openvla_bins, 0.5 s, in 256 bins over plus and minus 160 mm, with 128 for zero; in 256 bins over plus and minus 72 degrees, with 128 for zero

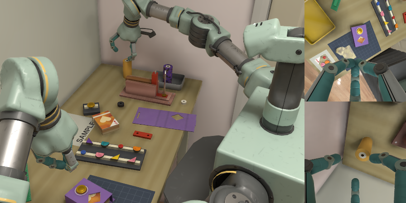R -108 -206 1409, -19 61 77, -56 58 -59, 64, tips 0 -40 142, 35 20 142, -35 20 142. L -181 126 710, 5 66 75, 25 -74 63, 0, tips 0 7 146, 6 -5 147, -7 -4 147. Base. Camera 744, 2 -83 -56

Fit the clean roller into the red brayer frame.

129 146 137 129 129 128 82 128 134 125 122 124 124 134 124 125 128 128 128 128 128 128 0 128 128 128 128 128 128 128 128 128 128 128 128
